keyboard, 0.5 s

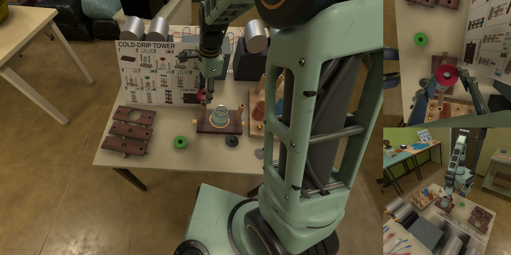R 52 504 458, -1 100 0, -30 0 95, 58. Base. Camera 696, 0 86 51, 100 0 0

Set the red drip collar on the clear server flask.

> d70 f47 s17 e5 x9
